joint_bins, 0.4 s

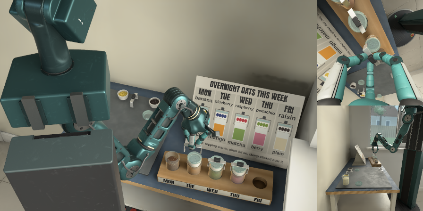R joints 59 14 121 -15 -97 -163, 261 -350 982, 0 0 -100, -13 99 0, 16, tips 0 -16 152, 15 9 152, -14 8 151. Torso joints 740. Base. Camera -588 -162 2012, 71 -5 -70, -9 -100 -2

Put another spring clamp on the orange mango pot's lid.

136 123 126 135 137 121 2 128 127 128 130 128 128 126 129 129 128 128 128 128
